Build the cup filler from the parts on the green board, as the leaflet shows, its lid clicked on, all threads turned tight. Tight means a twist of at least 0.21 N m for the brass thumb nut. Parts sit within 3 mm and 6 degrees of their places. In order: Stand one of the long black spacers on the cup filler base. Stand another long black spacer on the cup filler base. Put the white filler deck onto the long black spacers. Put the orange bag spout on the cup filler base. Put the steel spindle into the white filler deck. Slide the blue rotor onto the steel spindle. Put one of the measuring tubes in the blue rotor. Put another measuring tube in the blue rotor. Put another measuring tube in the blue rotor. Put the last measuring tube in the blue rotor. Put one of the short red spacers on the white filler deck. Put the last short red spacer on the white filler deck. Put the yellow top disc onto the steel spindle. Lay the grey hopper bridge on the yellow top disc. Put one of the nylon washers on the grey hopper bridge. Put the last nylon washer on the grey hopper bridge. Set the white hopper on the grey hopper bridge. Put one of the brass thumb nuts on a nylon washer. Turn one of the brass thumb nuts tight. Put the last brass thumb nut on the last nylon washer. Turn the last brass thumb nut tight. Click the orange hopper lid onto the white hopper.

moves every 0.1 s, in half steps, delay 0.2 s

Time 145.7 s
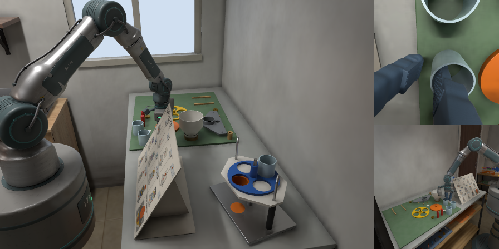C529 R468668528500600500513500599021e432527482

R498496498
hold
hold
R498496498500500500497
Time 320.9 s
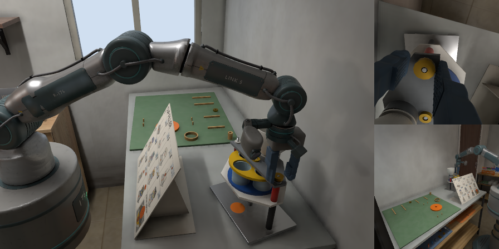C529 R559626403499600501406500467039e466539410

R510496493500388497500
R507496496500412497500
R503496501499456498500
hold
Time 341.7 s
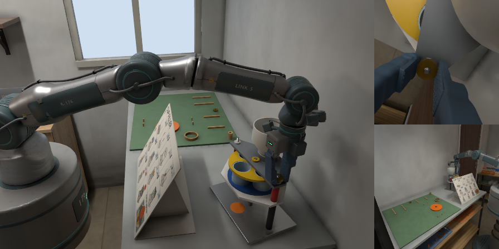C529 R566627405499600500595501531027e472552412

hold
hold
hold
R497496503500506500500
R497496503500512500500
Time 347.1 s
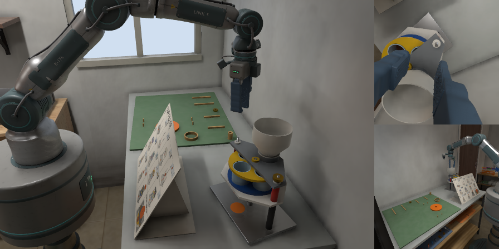C529 R543594462503600497555500584039e445516459

B502569499
B502567499
B502564500
B502560500
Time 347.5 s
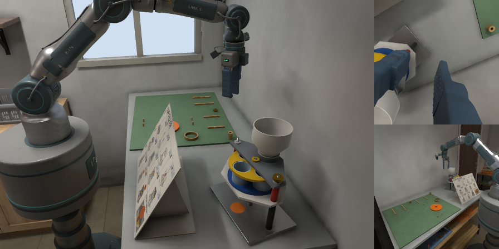C529 R539594491503600497555501584039e441516488

B502553500
B501544500
B501535500
B501525500
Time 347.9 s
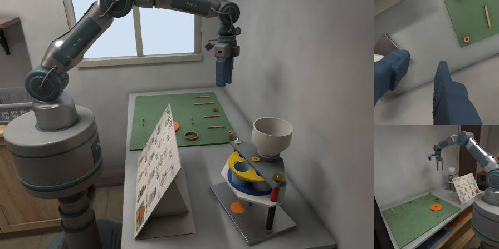C529 R535594515504600497555501584039e438516510

B501515500
hold
hold
hold
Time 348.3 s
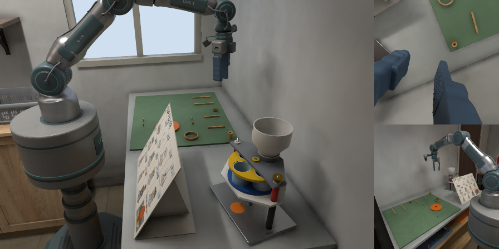C529 R534594524503600497555501584039e438516517

hold
hold
R498512518499488498500
R497530538499474498500
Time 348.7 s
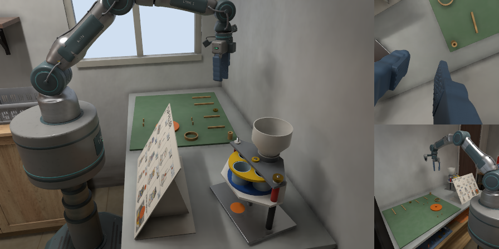C529 R534594524503600497555500584039e438516517

R494554570498456497500
R496572591498440496500
R495584607499432494500
R496586610500430494500
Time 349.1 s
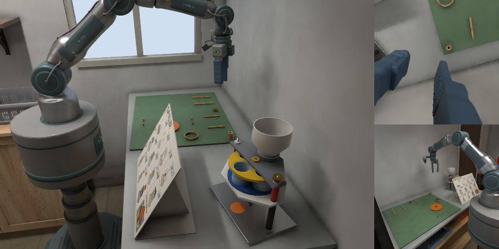C529 R534603534506600497534501594039e438517523

R494584609501428494500
R494586608502428494500
R494586610503430494500
R495586610503430495500
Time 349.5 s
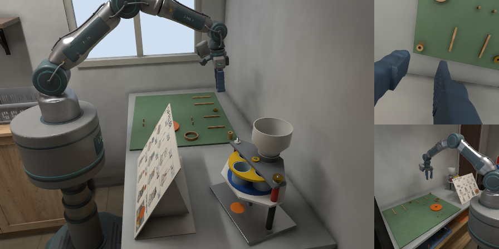C529 R534621557510599501482501598039e441523533

R496586609506430496500
R495586608506428497500
R493586609505428496500
R493584608507430496500
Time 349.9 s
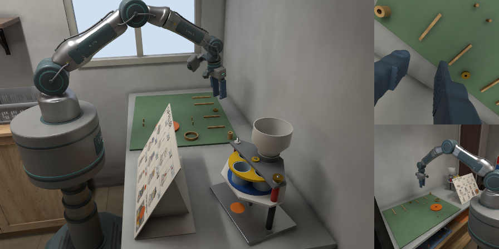C529 R533640580511599509436500577039e446536544

R495584606508430497500
R494578599505434497500
R495562579506448498500
R494538552506466498500
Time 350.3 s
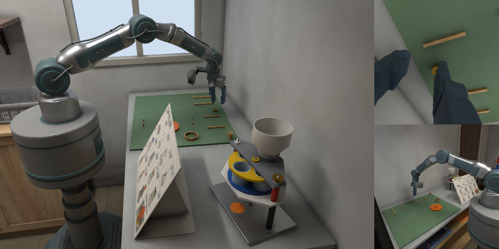C529 R532659603505598517406499534039e451557555

R496516521504484499500
hold
R500496498
hold
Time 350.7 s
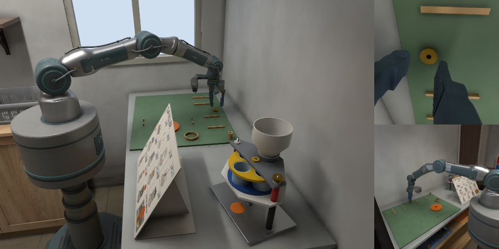C529 R531667613502598520401499513039e452566558

hold
R498496496
hold
E493500
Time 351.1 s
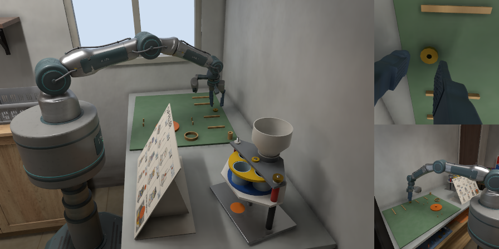C529 R531667613502598520401499513039e452567558

E473500
E442500
E408500
E378500
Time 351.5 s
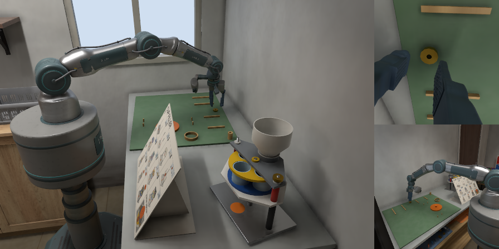C529 R531667613502598520401499513039e452566558

E357500
E348500
E350500
E365500
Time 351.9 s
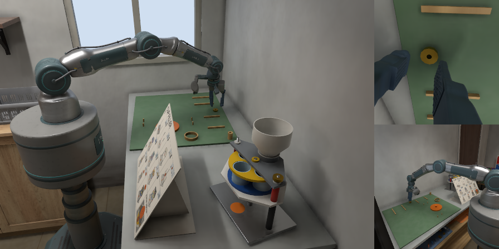C529 R531667613502598520401499513039e452566558

E389500
E423500
hold
hold
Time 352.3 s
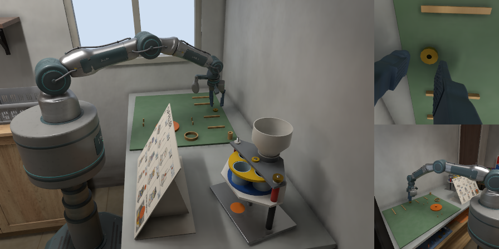C529 R531667613502598520401499513039e452566558

hold
hold
hold
hold
hold
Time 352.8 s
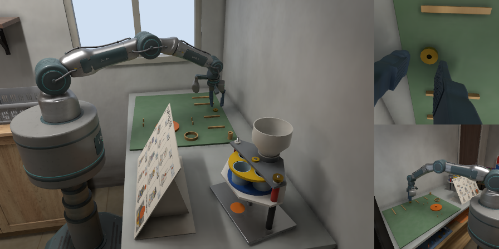C529 R531667613502598520401499513039e452566558

R496516497
R495534495
R497542494
R501534496
R501518496
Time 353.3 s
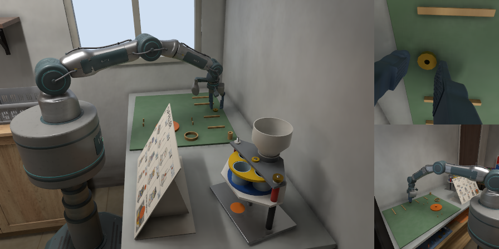C529 R531673613502598520401499513039e453570558

hold
R498500498502500498461
hold
R498500498500500500500
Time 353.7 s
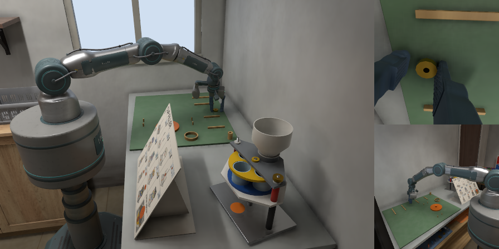C529 R531675613502598521401500513039e453572558

hold
hold
hold
hold
